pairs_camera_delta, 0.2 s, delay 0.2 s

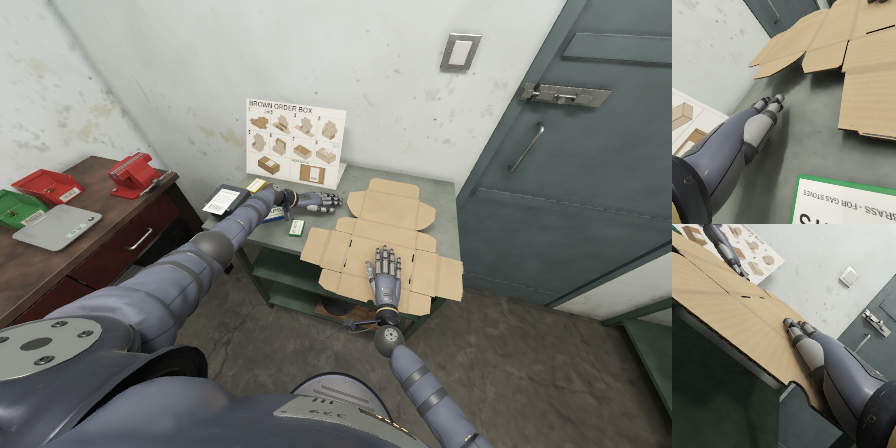R 143 182 747, 10 -1 99, 6 -100 -2, 30, tips 56 104 74, 27 144 97, 4 154 101, -18 145 97, -40 122 86. L -66 -30 891, 24 54 81, -89 46 -5, 30, tips 55 -104 74, 27 -144 96, 4 -153 102, -18 -145 97, -39 -120 88. Base. Head 15 50. Camera 1474, 0 -64 -77

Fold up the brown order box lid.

R: position x=+2 y=+2 z=+5 rotation rx=+0.5 ry=+0.2 rz=-0.3 grip=+1 thumb thumb_x=+1 thumb_y=+0 thumb_z=+1 index index_x=+0 index_y=+0 index_z=+0 middle middle_x=+0 middle_y=+0 middle_z=+0 ring ring_x=+0 ring_y=-1 ring_z=+1 little little_x=+0 little_y=+0 little_z=-1 | L: position x=+74 y=+15 z=-12 rotation rx=-0.1 ry=+0.0 rz=+0.1 grip=-1 thumb thumb_x=+1 thumb_y=+0 thumb_z=-1 index index_x=+0 index_y=+0 index_z=+0 middle middle_x=+0 middle_y=+0 middle_z=+0 ring ring_x=+0 ring_y=+0 ring_z=+0 little little_x=-1 little_y=-2 little_z=-3
